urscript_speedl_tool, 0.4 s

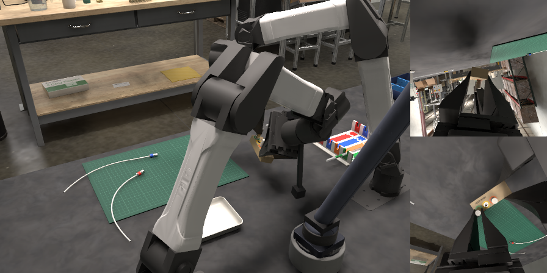R 137 488 869, -5 100 -5, -17 -6 -98, 11. L 150 524 802, -39 56 73, -91 -36 -21, 31. Camera 581, 0 51 86, 100 1 0

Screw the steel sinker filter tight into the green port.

speedl(in_tool([-0.002, -0.003, -0.002, -0.40, -0.03, 1.14]), a=5) # right
rq_move(226) # right
speedl(in_tool([0.000, 0.004, 0.000, -0.02, -0.01, 0.01]), a=5) # left
rq_move(183) # left
